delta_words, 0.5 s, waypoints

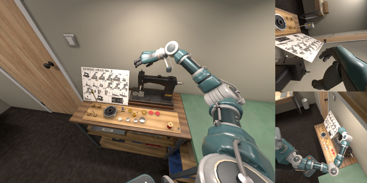R 30 313 588, -31 73 61, -95 -18 -26, 66, tips 15 8 124, 24 89 126, 6 87 125, -10 40 66, -21 39 59. Base. Head -21 44. Camera 654, 0 69 72, 100 0 0

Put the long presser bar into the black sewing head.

R right 6 up 11 near 33 tipnear 10 cw 20 tipleft 15 close 6t500504500i500497500m500497500r500501500l500499500 B500500500
